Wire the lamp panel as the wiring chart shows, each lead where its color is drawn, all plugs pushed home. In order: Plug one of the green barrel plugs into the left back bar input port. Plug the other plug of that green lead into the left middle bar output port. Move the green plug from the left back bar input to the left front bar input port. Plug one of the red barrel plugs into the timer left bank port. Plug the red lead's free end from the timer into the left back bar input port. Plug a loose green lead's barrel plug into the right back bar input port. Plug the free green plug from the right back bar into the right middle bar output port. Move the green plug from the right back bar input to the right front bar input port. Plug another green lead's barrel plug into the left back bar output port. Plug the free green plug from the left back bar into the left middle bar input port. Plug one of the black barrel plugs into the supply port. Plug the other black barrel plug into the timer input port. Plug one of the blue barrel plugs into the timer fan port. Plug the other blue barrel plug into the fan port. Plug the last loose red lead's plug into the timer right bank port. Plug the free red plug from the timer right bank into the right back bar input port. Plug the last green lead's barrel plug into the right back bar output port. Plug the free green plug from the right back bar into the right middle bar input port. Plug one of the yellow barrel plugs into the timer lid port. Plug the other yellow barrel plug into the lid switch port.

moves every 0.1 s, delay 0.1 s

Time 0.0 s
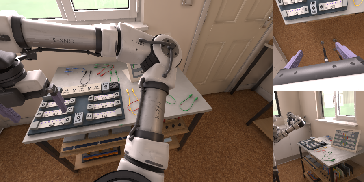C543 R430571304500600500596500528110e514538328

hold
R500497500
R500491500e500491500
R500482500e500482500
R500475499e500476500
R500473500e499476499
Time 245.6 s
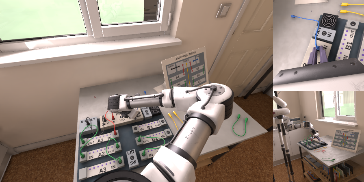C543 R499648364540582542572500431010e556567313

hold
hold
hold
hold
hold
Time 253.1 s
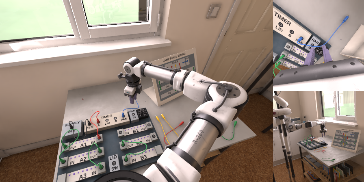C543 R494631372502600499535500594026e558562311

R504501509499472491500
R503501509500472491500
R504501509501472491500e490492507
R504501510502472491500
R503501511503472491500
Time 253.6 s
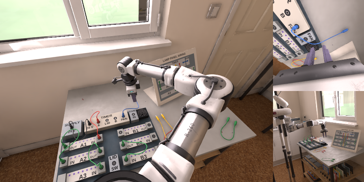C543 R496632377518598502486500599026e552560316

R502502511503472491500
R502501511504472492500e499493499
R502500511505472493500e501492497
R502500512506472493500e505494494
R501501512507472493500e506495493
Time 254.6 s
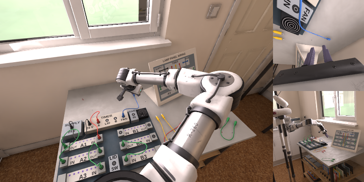C543 R497633389520588544409500541026e555555311

R498501511509473499500
R498503512508475499500
R497506512507478500500
R497509513506482501500
R498513514505487501500
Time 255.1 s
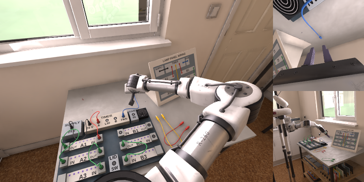C543 R496635395498580560400501496026e563558304

R499518515503492501500
R499521516501496500500
R500520516501498500500
R500517513
R500513509
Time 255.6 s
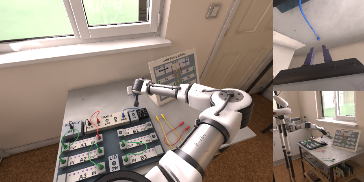C543 R495642402489577563402501482026e562566306

R500509507
R500505504
hold
R500500500
hold
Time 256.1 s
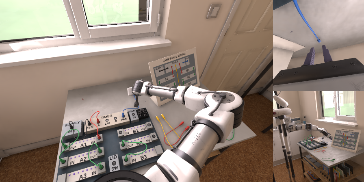C543 R495648406488576563402500481026e561569308

hold
hold
hold
hold
hold
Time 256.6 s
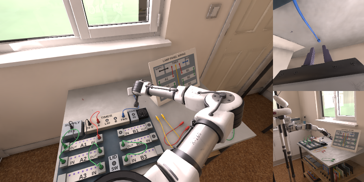C543 R495648406488576563402500482026e561569308

hold
hold
hold
hold
hold
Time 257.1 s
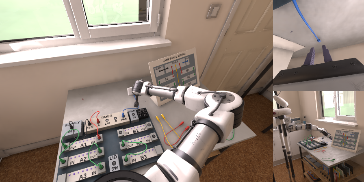C543 R495648406488576563402500482026e561569308

hold
hold
hold
hold
hold
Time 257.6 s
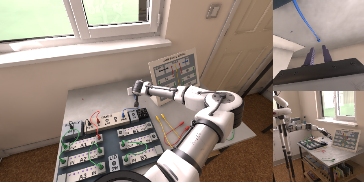C543 R495648406488576563402500482026e561569308

hold
hold
hold
hold
R500501501499500500500
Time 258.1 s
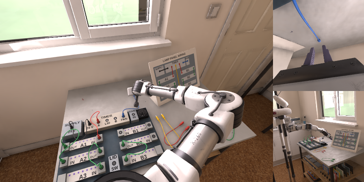C543 R495648406488576563402500482026e561569308

R499503501497500500500
R499504502496500500500
R499505502496500499500
R499505502496500499500
R498505502496500499500
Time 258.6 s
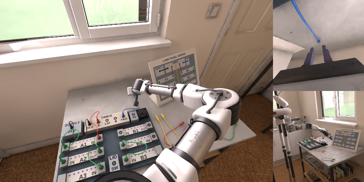C543 R495649407489579560402500482026e559568310

R499505502496500499500
R499505502496500499500
R499505502496500499500
R499505503496500499500e492496507
R499504503496500500500
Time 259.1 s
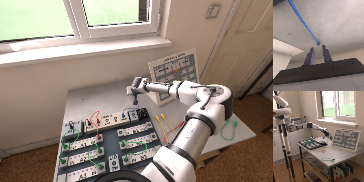C543 R494652408490584554402500481026e556568314

R499504502496500500500
R500505501496500499500
R499505502496500499500
R498505503496500499500
R499505502496500499500
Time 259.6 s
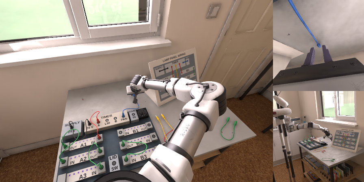C543 R494654409491587548402500481026e553567317

R499505502496500499500
R499505502496500499500
R499505502496500499500
R499505502496500499500
R499505502497500500500
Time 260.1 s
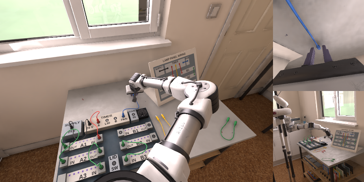C543 R493657410492591541402500481026e549569319

R499505502
R500505501
R500505502
R500505502
R500505501
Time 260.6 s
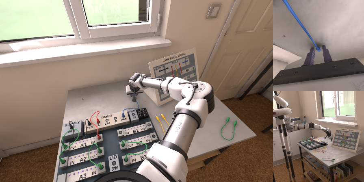C543 R493659411492592539402500481026e548571321

R500504500
R500500500
hold
hold
hold
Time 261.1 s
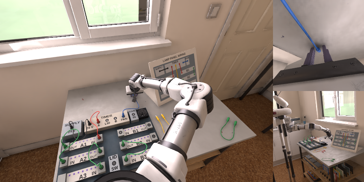C543 R493660411492592539402500481026e548572321

hold
hold
hold
hold
hold
